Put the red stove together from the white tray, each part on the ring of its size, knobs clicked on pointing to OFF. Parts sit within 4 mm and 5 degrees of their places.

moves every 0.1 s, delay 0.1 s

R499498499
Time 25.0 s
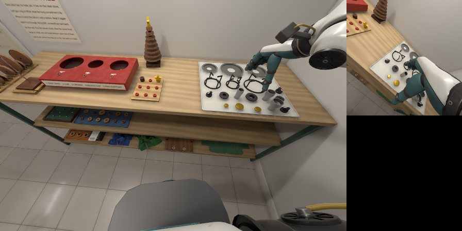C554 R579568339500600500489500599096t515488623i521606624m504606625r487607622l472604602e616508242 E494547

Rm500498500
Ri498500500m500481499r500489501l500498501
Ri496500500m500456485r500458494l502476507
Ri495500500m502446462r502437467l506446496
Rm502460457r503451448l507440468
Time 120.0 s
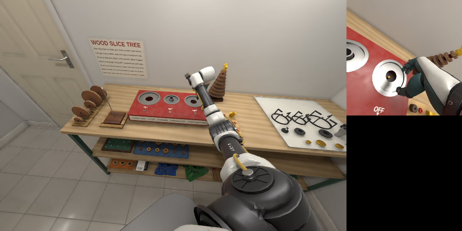C545 R550621420500600499516501599048t515515625i524578625m506579626r490540566l478540559e558601321 E464541

B495465472
B494462470
B494458467
B493456465
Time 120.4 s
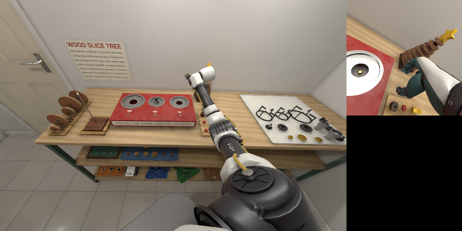C545 R550621420500600499516501599048t515515625i524578625m506579626r490540566l478540559e558601321 E464541

B493453463
B492452462
B492449460
B492449459
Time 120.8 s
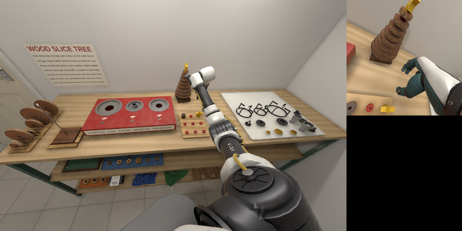C545 R549621420500600500516500599048t515515625i524578625m506579626r490540566l478540559e558601321 E464541

B492447458
B491448458
B491447458
B491447457
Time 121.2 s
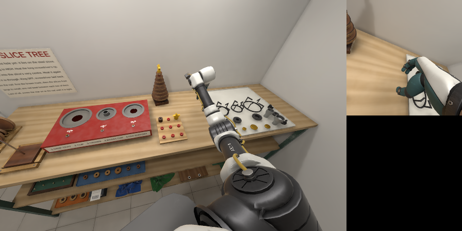C545 R549621420500600499516501599048t515515625i524578625m506579626r490540566l478540559e558601321 E464541

B492447458
B492449459
B493451461
B493453462
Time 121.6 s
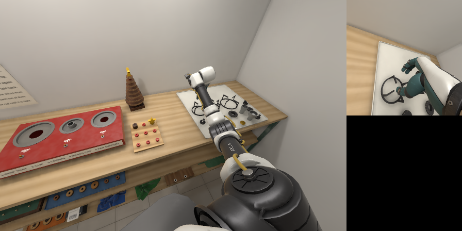C545 R549621420500600499516501599048t515515625i524578625m506579626r490540566l478540559e557601321 E464541

B493455465
B493457466
B494459468
B495463471
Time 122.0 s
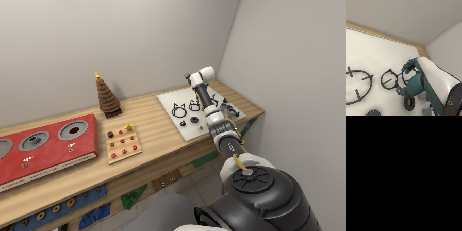C545 R549621420500600500516500599048t515515625i524578625m506579626r490540566l478540559e558601321 E464541

B495466473
B496471476
B496474479
B497479483
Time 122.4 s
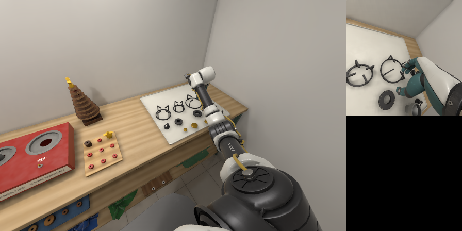C545 R549621420500600499516501599048t515515625i524578625m506579626r490540566l478540559e557601321 E464541

B498483487
B498487490
B499491493
hold
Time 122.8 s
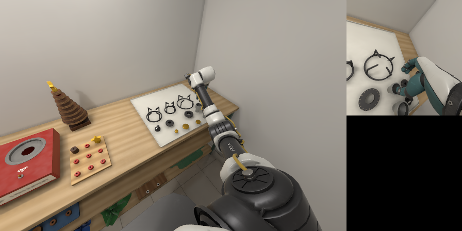C545 R549621420500600500516501599048t515515625i524578625m506579626r490540566l478540559e557601321 E464541

hold
hold
hold
hold
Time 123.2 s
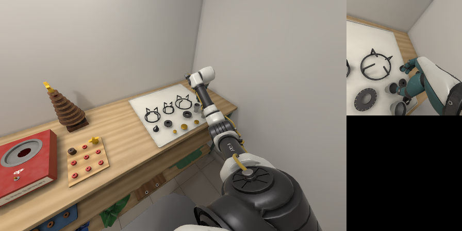C545 R549621420500600500516501599048t515515625i524578625m506579626r490540566l478540559e557601321 E464541

hold
hold
hold
hold
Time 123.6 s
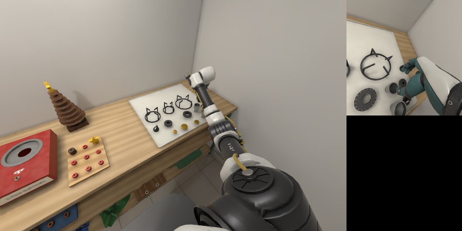C545 R549621420500600499516501599048t515515625i524578625m506579626r490540566l478540559e557601321 E464541

R503514490t500495500i500505500m500505500
R506530482
R506541482
R503537489501500500500
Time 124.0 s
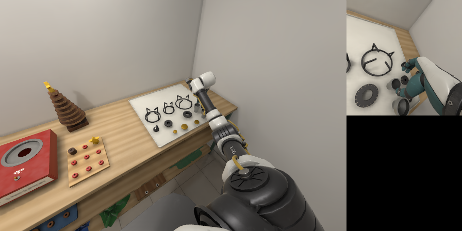C545 R551628416500600499516500599057t515511625i524582625m506583625r490540566l478540559e562604318 E464541

R500529495
R499519498
R499508499
hold
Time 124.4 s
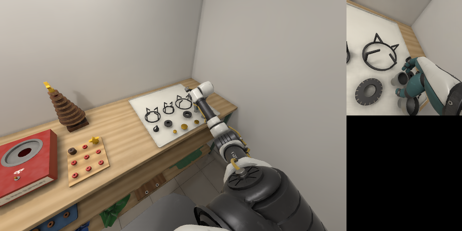C545 R551639415500600500516500599058t515510625i524583625m506583625r490540566l478540559e564608313 E464541

hold
R501498498
hold
hold
Rt500505500i500495500m500495500
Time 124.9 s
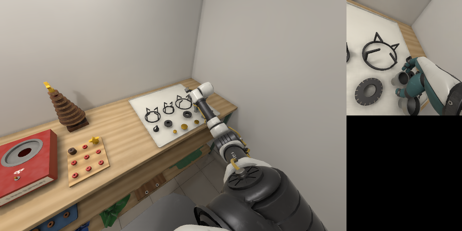C545 R551640415500600500516500599058t515510625i524583625m506583625r490540566l478540559e564609313 E464541

hold
Ri500495500m500495500
Rt500504500i500495500m500495500
Rt500504500i500495500m500495500
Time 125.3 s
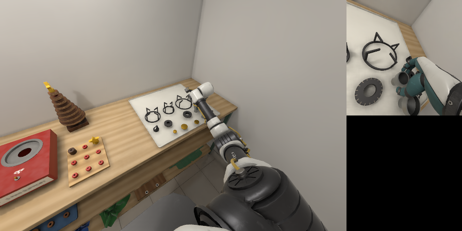C545 R551640415500600500516500599048t515515625i524578625m506578626r490540566l478540559e564609313 E464541

Rt500504500i500495500m500495500
Rt500505500i500495500m500495500
Rt500501500i500501500m500495500
Rt500504499i500499500m500499499
Rt501510498i500496499m500497498r500500498l501500499
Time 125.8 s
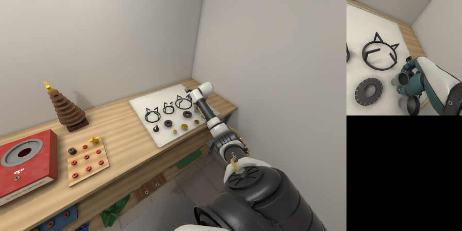C545 R551640415500600500516500599040t515518625i524573626m506572626r490540566l478540559e564609313 E464541

Rt501516497i499493499m500494498r500500497l501500497
Rt501515497i499493499m500493498r500500497
Rt501515497i499492499m500492498r500500497l501500498
Rr500500497l501500498
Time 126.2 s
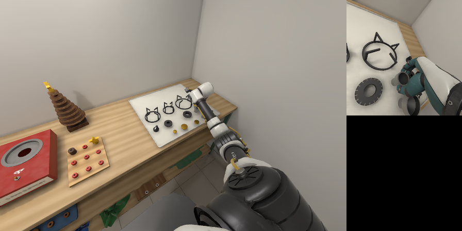C545 R551640415500600500516500599038t515520624i524573625m506572625r490540563l479540557e564609313 E464541

R499493499r500500497l500500498
R499484499r500500497l500500498
R500469499
R500455499r500501497l500501498
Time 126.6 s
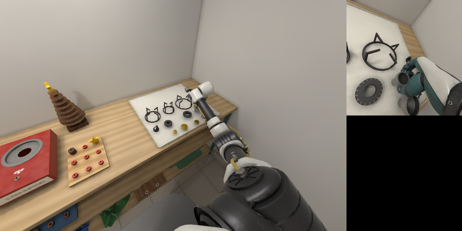C545 R551638415500600500516500599037t515520624i524573626m506572625r490540560l479540554e564608313 E464541

R495447499500498500500
R487446500500495500500
R474457502500492500500i499492498r499501499l500501498
R458473504500490500500
